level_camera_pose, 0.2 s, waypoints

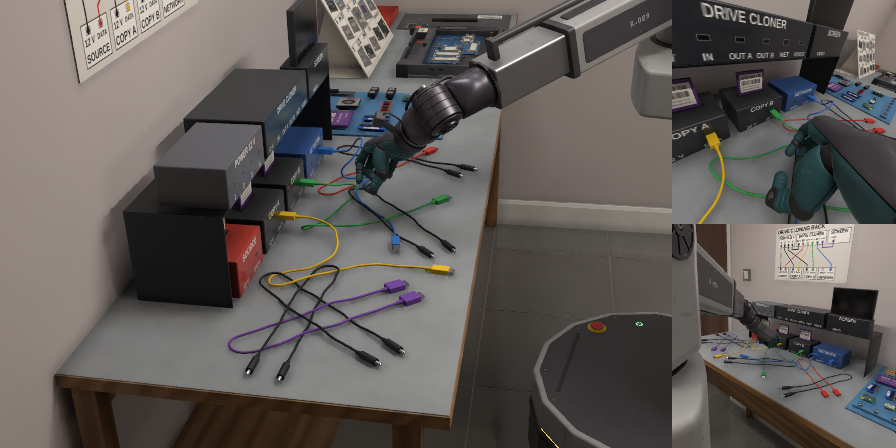R 17 709 1517, -43 88 -18, -30 5 95, 9, tips 17 28 104, 17 68 105, 6 36 86, -9 32 79, -18 32 70. Base. Camera 777, -2 46 89, 100 4 0
R504677629457588482470505595009t500500500i500500500m500500500r500500500l500500500 B500500500

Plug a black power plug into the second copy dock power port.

R508678627460588475454505589009i499500500m500499500r500500499l501500500
